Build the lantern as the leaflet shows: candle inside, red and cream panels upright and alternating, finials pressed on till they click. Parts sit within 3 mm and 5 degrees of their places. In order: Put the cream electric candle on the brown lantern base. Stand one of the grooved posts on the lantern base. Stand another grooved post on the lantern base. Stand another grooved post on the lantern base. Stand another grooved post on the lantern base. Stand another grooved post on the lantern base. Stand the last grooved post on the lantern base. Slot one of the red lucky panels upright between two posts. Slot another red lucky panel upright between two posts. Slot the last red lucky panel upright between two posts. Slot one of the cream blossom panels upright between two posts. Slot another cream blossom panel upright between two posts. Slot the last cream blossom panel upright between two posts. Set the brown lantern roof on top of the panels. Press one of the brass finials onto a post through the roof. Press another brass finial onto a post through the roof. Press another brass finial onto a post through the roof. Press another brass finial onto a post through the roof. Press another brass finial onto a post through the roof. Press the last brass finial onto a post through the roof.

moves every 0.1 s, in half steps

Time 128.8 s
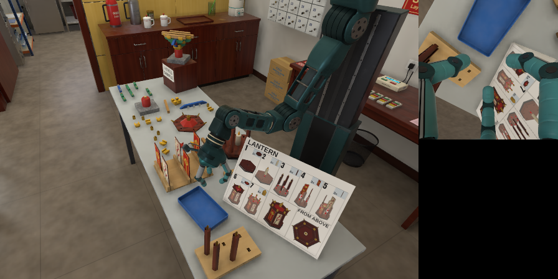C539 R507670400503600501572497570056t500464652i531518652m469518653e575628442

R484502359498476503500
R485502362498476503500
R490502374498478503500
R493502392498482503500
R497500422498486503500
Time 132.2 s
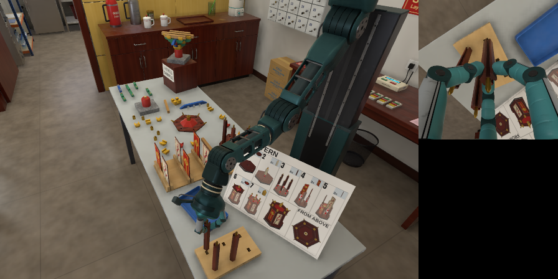C539 R504677363499600501550499586013t500485651i513508651m487507652e563612420

R486446589518456508500
R482454612522444510500
R481460625524438514500
R480466630528436516500
R482468631529436517500
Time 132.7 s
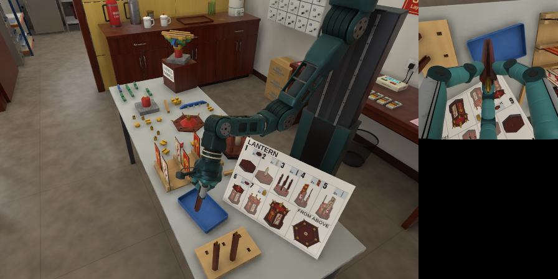C539 R499665391483597516506485599013t500485651i513508651m487507652e566620433

R481466630533438519500
R482466631535438523500
R481468632539438525500
R484472632539438525500
R486474635541440526500
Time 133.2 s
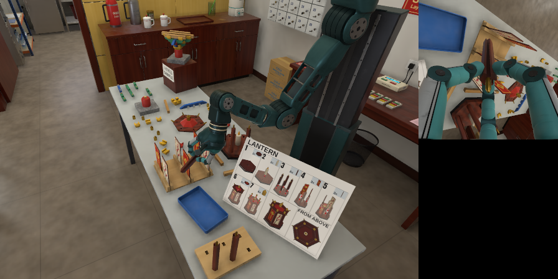C539 R494657425452584525462454580013t500485651i513508651m487507651e572627446

R491480636542444527500
R497486637546448524500
R504490636549450519500
R510494638550452510500
R515498638550456501500
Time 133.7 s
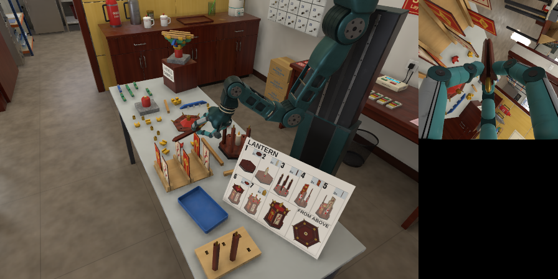C539 R493652459426563524445423533013t500485651i513508651m487507651e585633457

R522504638548458493500
R528510636548456484500
R534516633545454475500
R540520631542452467500
R550524626537450457500
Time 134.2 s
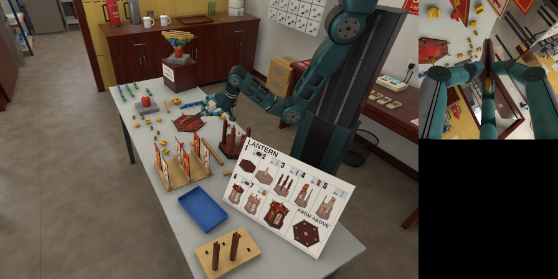C539 R501655493427566517432431478013t500485651i513508651m487507652e588634465

R558530619533448447500
R570534607523444440500
R579538594516442433500
R588540579511444430500
R589544565508446431500
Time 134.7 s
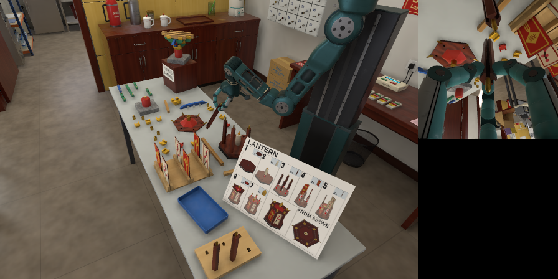C539 R521664518465593503430476433013t500485651i513508651m487507651e582631475

R580544549506452439500
R563544534503462451500
R539538520501478470500
R518530508501490487500
R505518503
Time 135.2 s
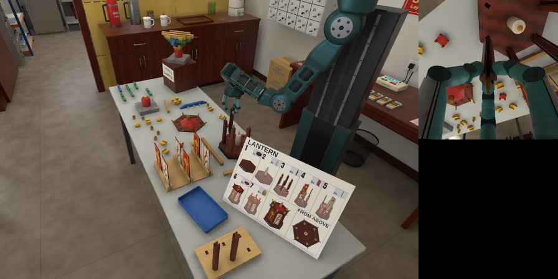C539 R536674526499600499447499415013t500485651i513508651m487507651e581630477

R500508500
hold
hold
hold
R501502498
R501504498
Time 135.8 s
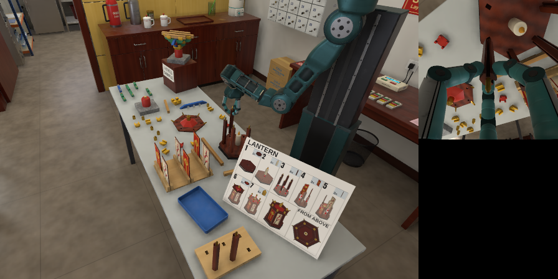C539 R536676526500600500448500415013t500485651i513508651m487507651e582630477

R501508498
R500510500
R500512500
R500510500
R502510501
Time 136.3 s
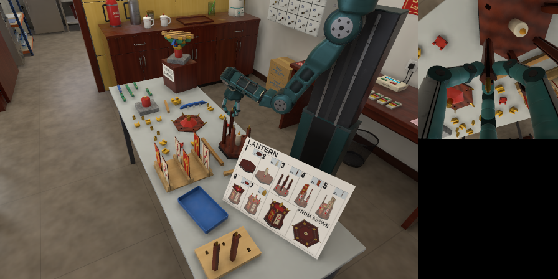C539 R536678526500600500448500415013t500485651i513508651m487507651e582630477

R500510500
R501510498t500523486i473483480m528483478
R501510498
R500510500
R499510502
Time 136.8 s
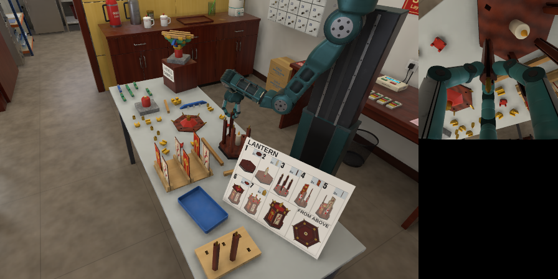C539 R536681526500600500448500415013t500485651i513508651m487507651e582631477

R500506500
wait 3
R500500500t500517491i479487486m522486485
Rt500506497i492495496m508495496
R500498500t500499500i501500500m499500500
R500494500t500499500
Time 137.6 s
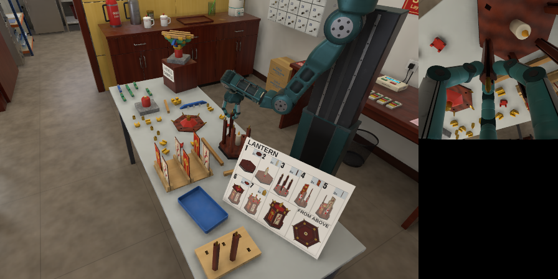C539 R536681526500600500448500415016t500483651i514508652m486508652e582631477

R500482500t500499500i501501500m499501500
R500466500t500498499i501501499m499501499
R500450500t500494500i505503500m494503500
R499440495501498498500t500487500i511506500m489506500
R491444476501490498500t500483501i515508501m485509501
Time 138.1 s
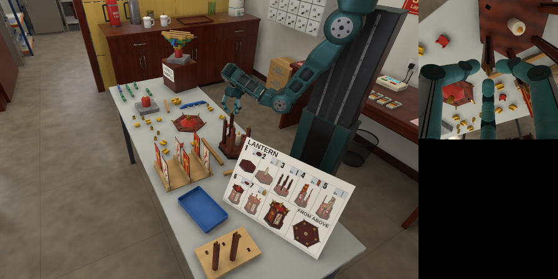C539 R536672526500600500448500415030t500476651i520511652m480511652e581630477

R482454451501480498500t500488501
R474466418499468497500
R466474388500458496500
R463484372499454497500
R463490368498452496500
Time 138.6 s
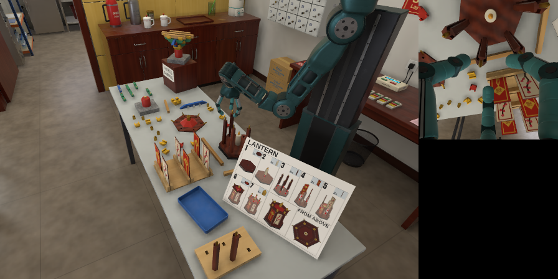C539 R529663504502600502475502403055t500464652i531518652m469518653e581632468

R463494368495450497500
R462496370495450497500
R465496369497450498500
R468494368497452498500
R471494366495452497500
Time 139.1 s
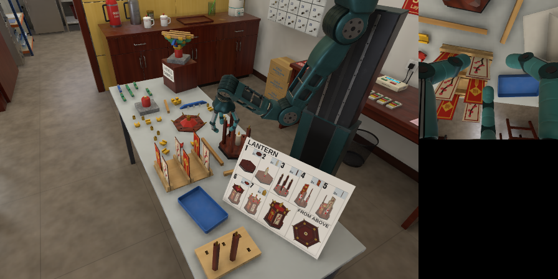C539 R520662470504600501519500402055t500464652i531518652m469518653e581632457

R477496364495454497500
R487502363497454498500
R493506364497454501500
R503510363497454501500
R510512363496454502500
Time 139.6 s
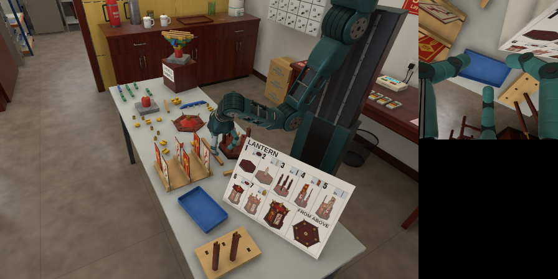C539 R517662435506600502557498418055t500464652i531518652m469518653e579630445

R512512364496454502500
R514514365496456502500
R514512365497456501500
R514512365497456501500
R514510365496454502500
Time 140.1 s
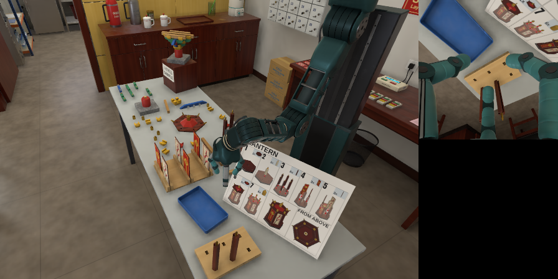C539 R521666400504600503585498447055t500464652i531518652m469518653e580627432

R518512365496454502500
R518512365496454502500
R519512368495456501500
R516512380496460502500
R515514398496466502500
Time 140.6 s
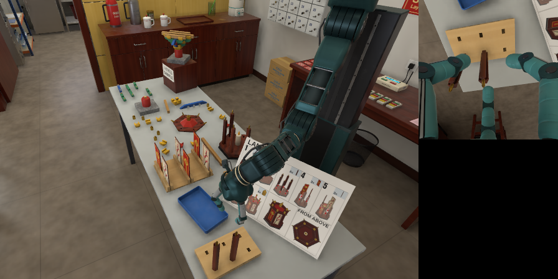C539 R525669367501600502599499483055t500464652i531518652m469518653e579619416

R510512427496476502500
R505508455496484502500
R501502482497492501500
R500500496
hold
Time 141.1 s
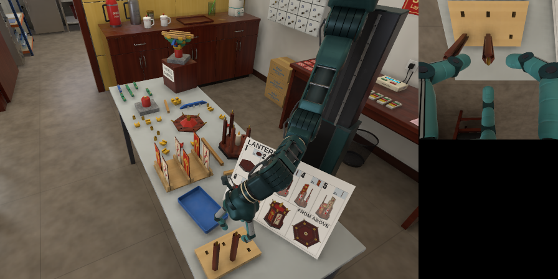C539 R527670356500600501600500497055t500464652i531518652m469518653e579615411

hold
hold
R500514500t500502500i498499500m503498500
R502528501t500508500i493496500m508496500
R502550501t500512500i490494500m511494500
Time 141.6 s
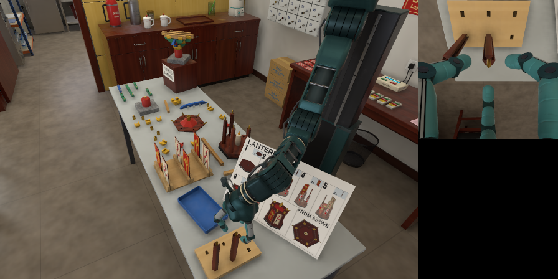C539 R527673356500600500600500496050t500467652i529517652m471517653e579615411

R500562500t500512500i490494500m511494500
R500556500t500512500i489494500m511494500
R500540500t500512500i489494500m511493500
R500522500t500506500i494497500m505497499
R500510500t500507497i491495495m510494495
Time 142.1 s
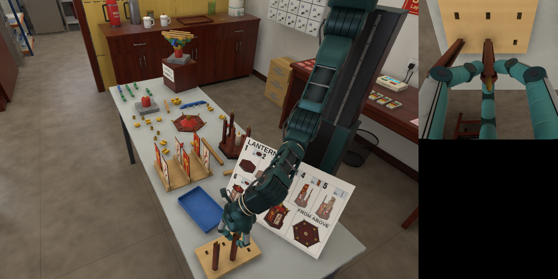C539 R527685356500600500600500496017t500484653i515509653m485508653e579614410

R500504500t500515491i480489487m521488486
Rt500523486i471483478m530483478
Rt500523486i471483478m530483477
hold
Ri472484479m529483478
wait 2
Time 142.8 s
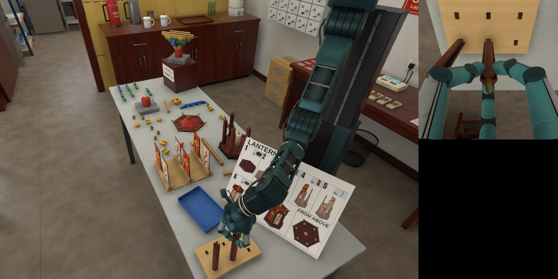C539 R527685356500600500600500496013t500486651i513508651m487507652e579614410

R500482500
R500458500
R500426500
R502406501
R502418501
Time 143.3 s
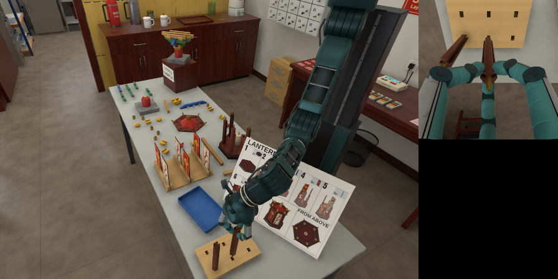C539 R527672356500600500600500496013t500486651i513508651m487508652e580615411

R500444500
R498474499
hold
hold
hold
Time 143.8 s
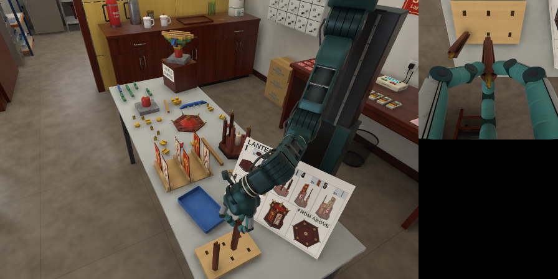C539 R527665356500600500600500496013t500486651i513508651m487508652e579615411

B499500499
B492500497
B479500492
B464500490
B451500491
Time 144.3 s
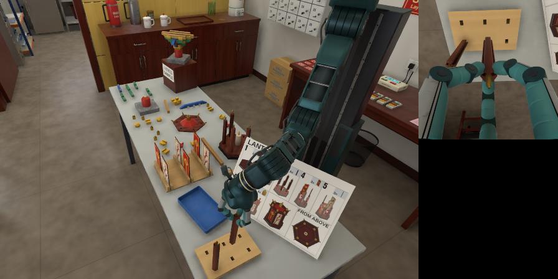C539 R527666363501600501600499493013t500486651i513508651m487508652e583614417

B442500488
B438500484
R504498502 B438500483
B444499484
B454499487
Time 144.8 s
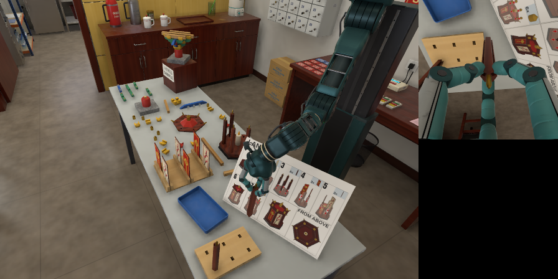C539 R546665390500600500599500486013t500486651i513508651m487508652e603615440

B467499489
B482499493
hold
hold
hold
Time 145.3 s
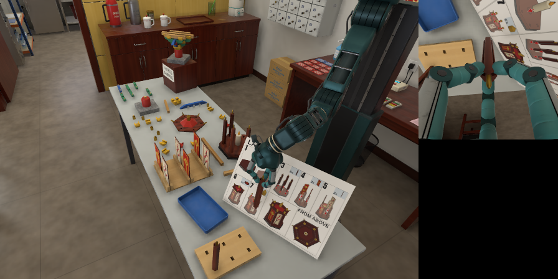C539 R551665397500600500599500485013t500486651i513508651m487508652e609615446

hold
hold
hold
hold
hold
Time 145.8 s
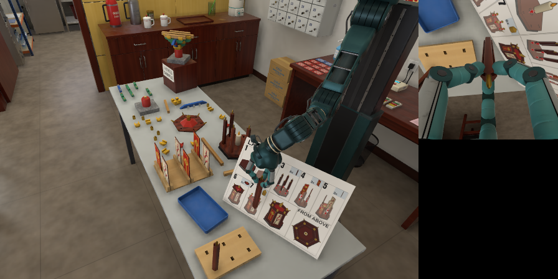C539 R551665398500600500599500484013t500486651i513508651m487507652e609615446

hold
hold
R498498506496510498500 B500500500
R493496510492522499500
R486496518486544496500
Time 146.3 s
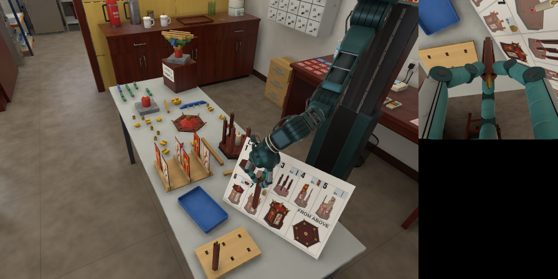C539 R550665398501600498597499477013t500486651i513508651m487508652e608615446

R479496524483562495500
R474496530479576493500
R471496531475584492500
R471496533473586493500
R473494534473586493500
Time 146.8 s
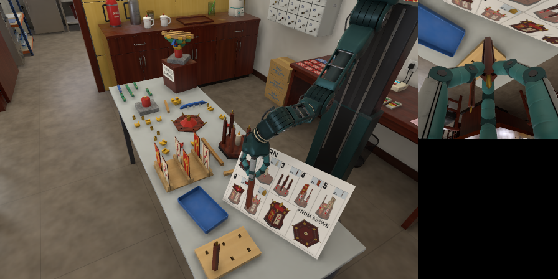C539 R543664405498597477563484424013t500486651i513508651m487507652e603614450

R473494532471586492500
R472494530470584494500
R472496530468584493500
R473498528466584494500
R475496528463582495500
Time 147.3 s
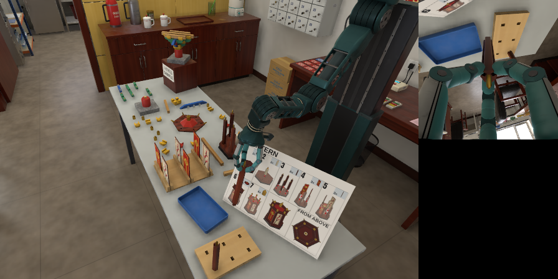C539 R536663412479589459494457410013t500486651i513508651m487507652e600616458

R477494529462582497500
R480492533460582496500
R483488534461582494500
R489482537462580493500
R493476538463582491500
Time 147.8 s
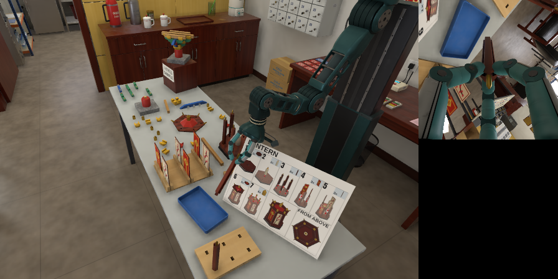C539 R530660420450575457440434455013t500486651i513508651m487507652e604623468

R500474546463582489500
R504470552462582486500
R512464559463580484500
R514460569464580483500
R518458580463580480500
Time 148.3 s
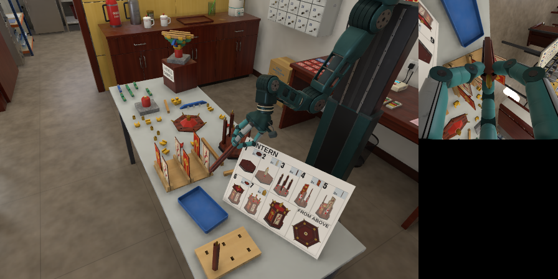C539 R532651435434572477425440528013t500486651i513508651m487507652e611628476

R522456587463582480500
R534458595464580478500
R547466598464580476500
R565474597465580474500
R579480596465580474500
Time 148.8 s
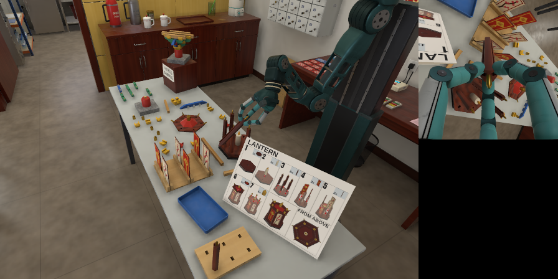C539 R542641459441581498459473587013t500486651i513508651m487507652e619632486

R582484600467578475500
R575488606472576479500m528482478
R553496616481572483500m528482478
R529508621490566483500m528482478
R511536618493558475500m528482478
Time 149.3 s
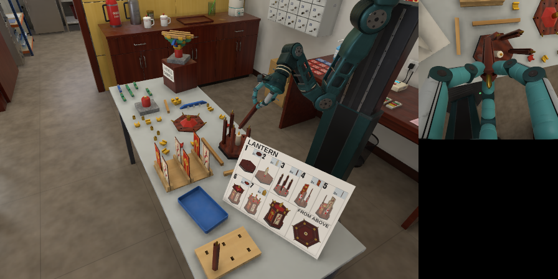C539 R559639487459591511519497598013t500486651i513508651m487508652e630635493

R502564607490550467500m528482478
R504592588485542459500m528482478
R510610569480534455500m528482478
R513612547481524462500m528482478
R512600527485516474500m528482478
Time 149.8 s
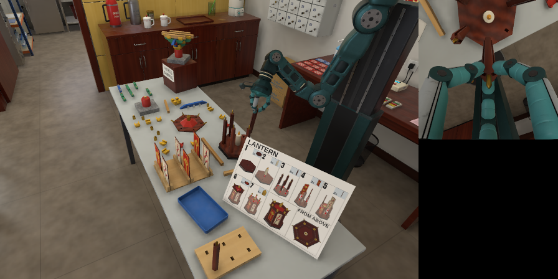C539 R562662508496600505550498586013t500486651i513508651m487508652e628635498

R508572512493508486500m528482478
R504546502498504495500m528482478
R500522500i472484480m528482478
Rm528482478
Rm528482478
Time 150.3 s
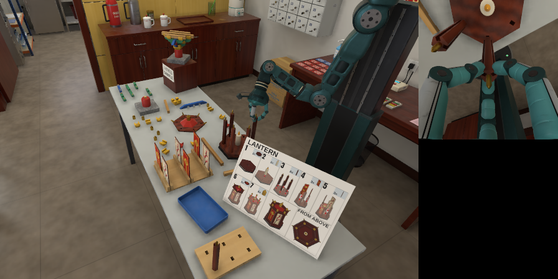C539 R563674509502600501554498584013t500486651i513508651m487508652e629635498

Rm528482478
Rm528482478
R501502498m528482478
R503506499m528482478
R503508499m528482478
R500510500m528482478
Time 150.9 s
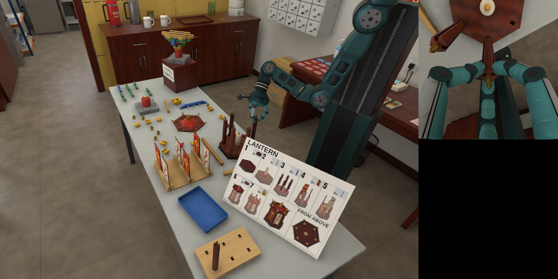C539 R564675509502600501554498584013t500486651i513508651m487508652e630635497

R500510500m528482478
R500510500m528482478
R500510500m528482478
R500512500m528482478
R501512498m528482478
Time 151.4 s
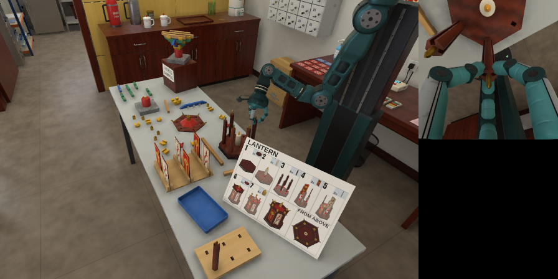C539 R563678509502600501554498584013t500486651i513508651m487508652e630635497

R500510500m528482478
R500510500m528482478
R500510500m528482478
Rm528482478
Rm528482478
Rm528482478
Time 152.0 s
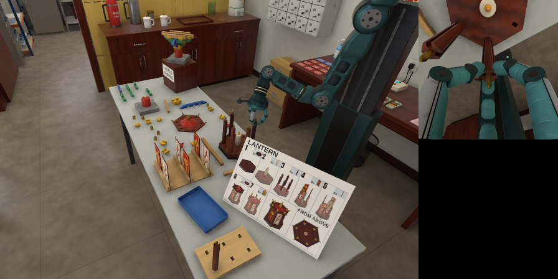C539 R564680509502600501554498584014t500485651i514508652m486508652e631635497

Rm528482478
Rt500517490i478488486m522485485
Rt500506497i492496496m508495496
R500500500t500499500i501500500m499500500
R500498500t500499500
R500496500t500498500i501501500m499501500
R499484502t500498500i501501500m499501500
R499466502t500495500i505503500m495503500
R498448499t500488500i510506500m490506500
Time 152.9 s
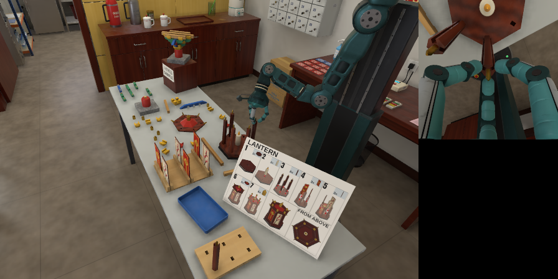C539 R564675509502600502554498584024t500480652i518510652m482510652e630635497

R501440494t500484500i514508500m486508500
R503444473498494499500t500485500i513507500m487507500
R507452449497488501500t500491501
R510458415497480501500
R515458389496474500500
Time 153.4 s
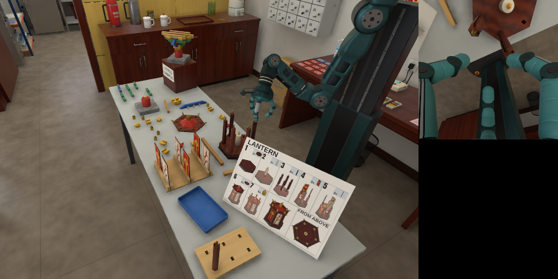C539 R565662496501600500545499589057t500463653i532519652m468518652e628635496

R516456374495472502500
R517454373494470504500
R517454373494470504500
R517454373492470503500
R518456371492470503500
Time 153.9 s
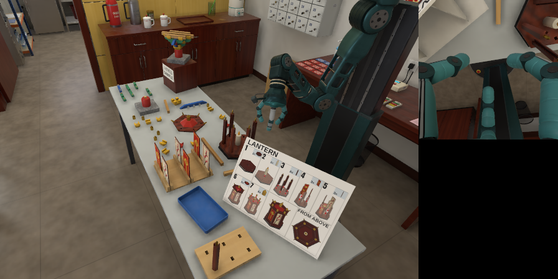C539 R569650463498600496520504598058t500463653i532519652m468519652e626635489

R519458369493468501500
R519468367496466500500
R520478365500466500500
R519488363503466499500
R519498363503466497500
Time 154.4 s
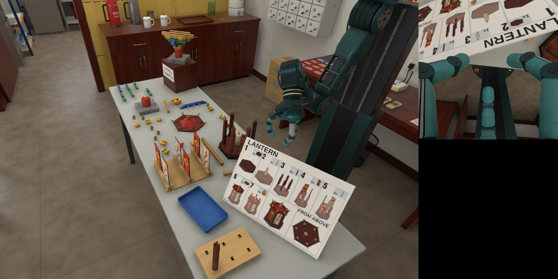C539 R575644429499600496490503599058t500463653i532519652m468519652e617631476

R521510363503464497500
R523520364503466497500
R528532368502466496500
R532544374501466498500
R534558380499468502500
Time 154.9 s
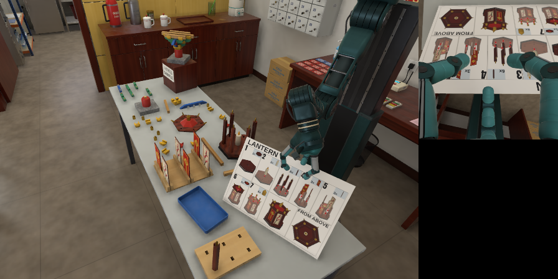C539 R582651396502600501460500592058t500463653i532519652m468519652e613623457

R535564387498468504500
R534562399498472504500
R530552415497476503500
R521538440497484503500
R512524462497490501500
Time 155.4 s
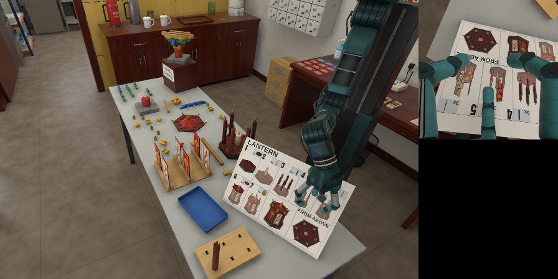C539 R590664374500600501443499582058t500463653i532519652m468519652e615616444

R505512483497494501500
hold
hold
hold
hold
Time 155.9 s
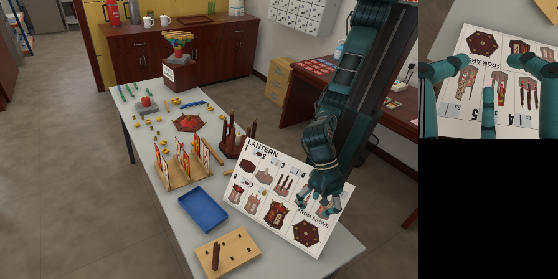C539 R590665373500600500441500581058t500463653i532519652m468519652e615615443

B506500498
B517500495
B531500492
B542500489
B553499485
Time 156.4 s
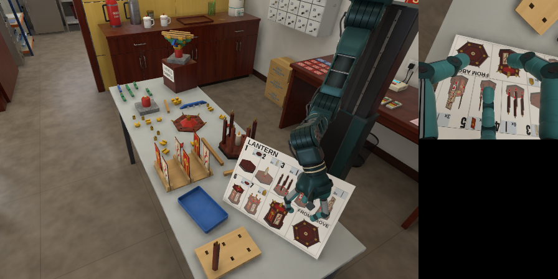C539 R576665368499600500443500582058t500463653i532519652m468519652e605615437

B560499482
B566499482
B568499482
B568499481
B565499481
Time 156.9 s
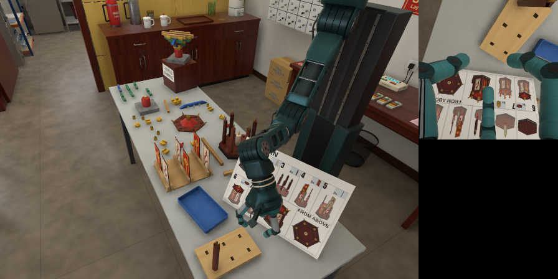C539 R538665354500600500449500586058t500463653i532519652m468519652e573615423

B560499483
B552499485
B543499489
B531500492
B518500496
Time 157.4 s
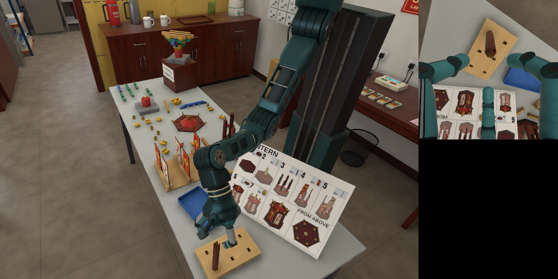C539 R512666347500600500453500588058t500463653i532519652m468519652e548615414

hold
hold
hold
hold
hold
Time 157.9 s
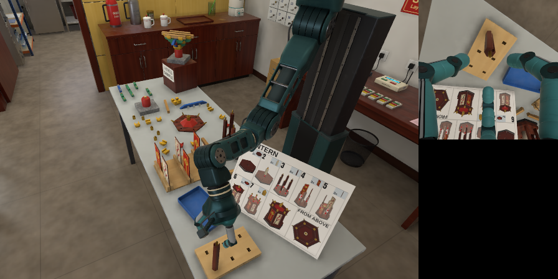C539 R513665348500600500453500588058t500463653i532519652m468519652e546615413

hold
hold
hold
hold
hold
